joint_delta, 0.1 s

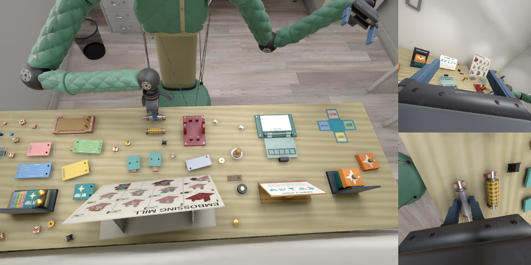R joints 45 42 -74 134 -140 99 -9, 517 -89 823, 26 0 -97, 97 0 26, 24. L joints -7 31 71 126 -75 83 -10, 407 668 1196, 89 -45 -7, -41 -85 33, 110. Torso joints 699. Base. Camera 1026 57 1722, -42 5 -91, 5 100 4

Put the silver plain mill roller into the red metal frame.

R509496508507514514504488 B500500500
